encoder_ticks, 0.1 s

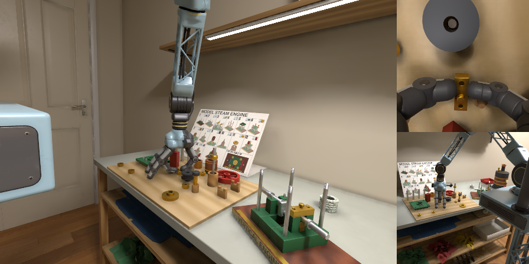R joints 2 50 28 110 -45 31 -97, 640 210 819, 0 0 -100, -90 43 0, 11, tips 0 -19 157, 30 117 163, 0 15 159, -30 117 163. Torso joints 546. Camera 132 -349 1096, 73 66 -15, 68 -74 5
2070,2621,2366,3299,1536,2400,940,11,0,-19,157,30,117,163,0,15,159,-30,117,163,546

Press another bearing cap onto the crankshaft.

2071,2621,2367,3300,1536,2400,940,0,0,-1,147,30,109,169,0,-13,141,-30,109,169,546
